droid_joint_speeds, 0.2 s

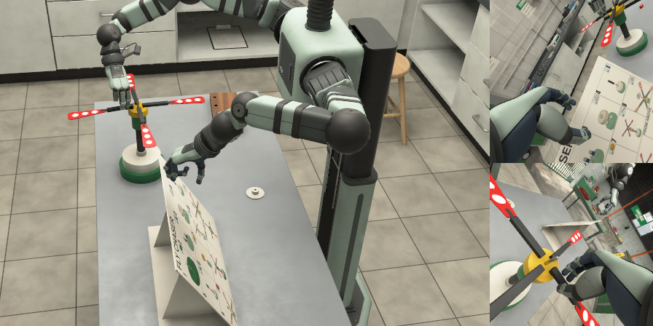R joints 111 14 2 56 -56 -53 -66, 571 -159 258, 5 4 -100, -18 98 3, 13, tips 13 24 105, 21 50 106, 6 49 106, -9 36 47. L joints 154 72 32 127 49 0 -64, 442 281 316, 1 0 -100, -90 43 0, 48, tips 13 -10 105, 20 -70 105, 5 -71 105, -8 -34 55. Torso joints 809. Base. Camera 588 1469 1292, -19 -77 -61, -98 20 4

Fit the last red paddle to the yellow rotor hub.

[0.17, 0.03, 0.02, 0.07, -0.03, -0.10, 0.09, 0.64, 0.000, -0.025, -0.005, -0.005, 0.032, -0.005, 0.000, 0.040, -0.005, 0.000, -0.005, 0.020, -0.20, 0.10, -0.08, 0.37, -0.30, 0.05, -0.48, 0.49, 0.000, -0.012, 0.000, 0.000, -0.004, 0.001, 0.000, 0.003, 0.000, 0.000, 0.000, 0.000, 0.000, 0.000, 0.000, 0.00]
